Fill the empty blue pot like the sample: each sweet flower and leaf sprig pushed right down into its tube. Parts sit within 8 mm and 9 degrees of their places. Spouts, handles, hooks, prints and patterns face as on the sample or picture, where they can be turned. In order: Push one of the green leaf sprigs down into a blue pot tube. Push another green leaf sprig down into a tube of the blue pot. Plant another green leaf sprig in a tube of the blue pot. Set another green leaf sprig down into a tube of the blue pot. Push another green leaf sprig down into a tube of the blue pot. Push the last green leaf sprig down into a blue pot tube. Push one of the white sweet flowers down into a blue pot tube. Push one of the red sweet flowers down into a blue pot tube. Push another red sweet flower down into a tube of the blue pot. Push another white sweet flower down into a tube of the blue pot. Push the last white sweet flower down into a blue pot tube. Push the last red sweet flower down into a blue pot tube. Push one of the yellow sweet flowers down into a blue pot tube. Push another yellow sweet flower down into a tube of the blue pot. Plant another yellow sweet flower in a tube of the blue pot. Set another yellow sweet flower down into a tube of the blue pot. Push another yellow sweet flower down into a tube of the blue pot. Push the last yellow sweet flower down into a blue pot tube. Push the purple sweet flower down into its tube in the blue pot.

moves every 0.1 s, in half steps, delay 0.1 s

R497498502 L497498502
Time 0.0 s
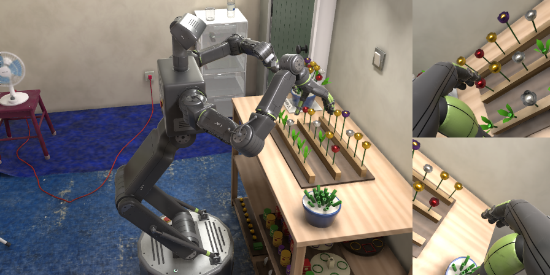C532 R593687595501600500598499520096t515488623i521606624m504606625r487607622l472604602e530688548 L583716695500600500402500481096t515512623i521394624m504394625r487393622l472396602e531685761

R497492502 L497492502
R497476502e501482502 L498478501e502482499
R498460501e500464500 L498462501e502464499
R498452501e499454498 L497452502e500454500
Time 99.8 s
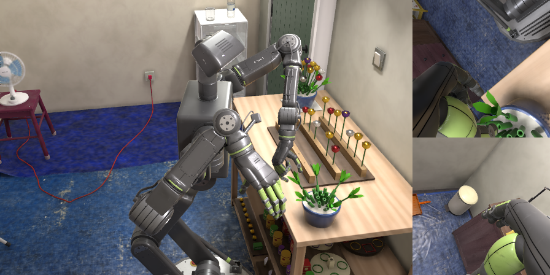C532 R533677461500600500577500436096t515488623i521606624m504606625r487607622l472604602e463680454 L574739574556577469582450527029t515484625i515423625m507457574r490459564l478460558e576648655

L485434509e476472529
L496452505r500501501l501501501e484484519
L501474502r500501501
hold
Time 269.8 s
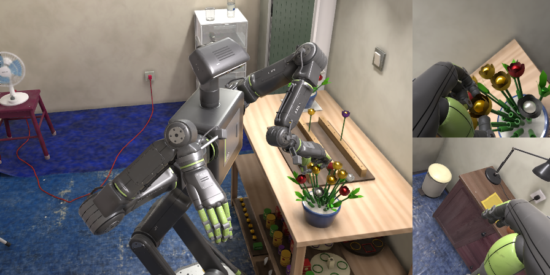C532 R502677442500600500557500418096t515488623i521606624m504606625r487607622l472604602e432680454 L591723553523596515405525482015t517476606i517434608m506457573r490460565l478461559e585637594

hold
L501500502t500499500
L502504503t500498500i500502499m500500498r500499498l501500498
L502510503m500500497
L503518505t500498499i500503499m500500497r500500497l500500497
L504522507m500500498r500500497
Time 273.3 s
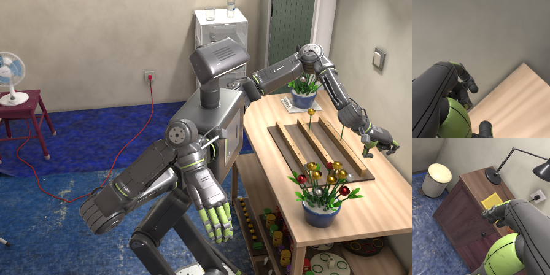C532 R502677443500600500557500418096t515488623i521606624m504606625r487607622l472604602e432680454 L652718568516598511401516498028t516483606i516423607m506456574r490460566l478461560e595653633

L559500595499512503500
L549502599498510504500e481536575
L541502604498510504500
L530504609499510503500
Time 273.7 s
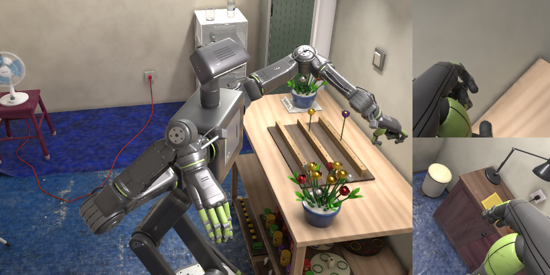C532 R502677442500600500557500418096t515488623i521606624m504606625r487607622l472604602e432680454 L666719591513599508401513507028t516483606i516423607m506456574r490460566l478461560e591662653

L519502611499510503500
L509502610499510506500
L500502610499510506500
L491504611499512503500e451522561
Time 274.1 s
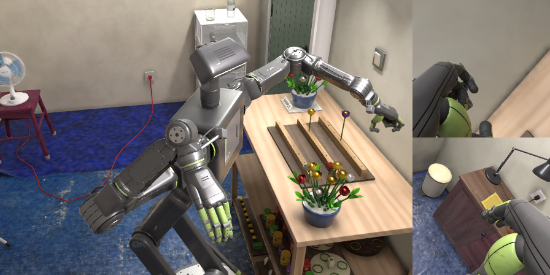C532 R502677443500600500557500418096t515488623i521606624m504606625r487607622l472604602e432680454 L670720615510599507402509515028t516483606i516423607m506456574r490460566l478461560e582668668

L484506611499512503500
L476506609499510506500
L469506606499510506500
L461506601499510506500
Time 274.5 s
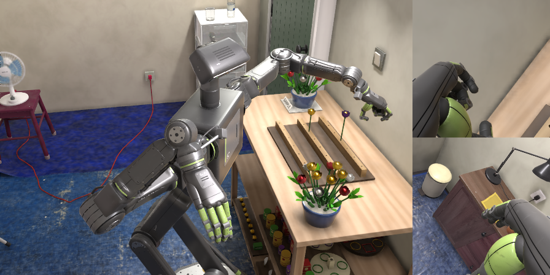C532 R502677443500600500557500418096t515488623i521606624m504606625r487607622l472604602e432680454 L667721636508600505403507522028t516483606i516423607m506456574r490460566l478461560e573673677

L456508600500510504500
L451508596499512503500
L444508596499512506500
L438508590499510506500
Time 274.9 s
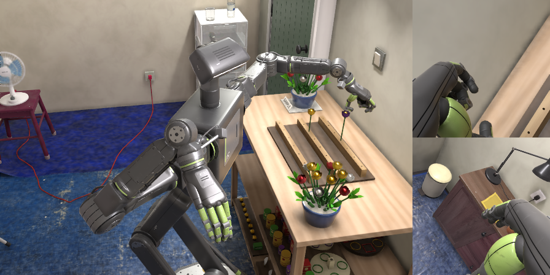C532 R502677443500600500557500418096t515488623i521606624m504606625r487607622l472604602e432680454 L658723658506600503405505530028t516483606i516423607m506456574r490460566l478461560e560682687

L435510585499510506500
L431512583499510506500e444546516
L427512580498510504500
L424516575498510504500
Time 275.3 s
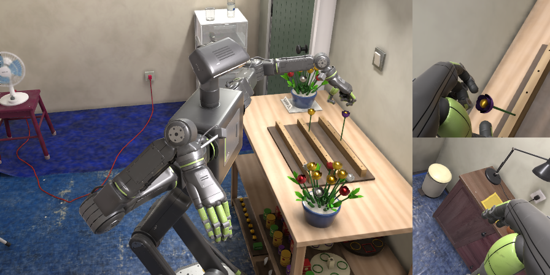C532 R502677443500600500557500418096t515488623i521606624m504606625r487607622l472604602e432680454 L643726678503600501407502537028t516483606i516423607m506456574r490460566l478461560e546691692

L421520570499510506500
L425528561500508504500
L433540551e452538499
L461546529501502502500
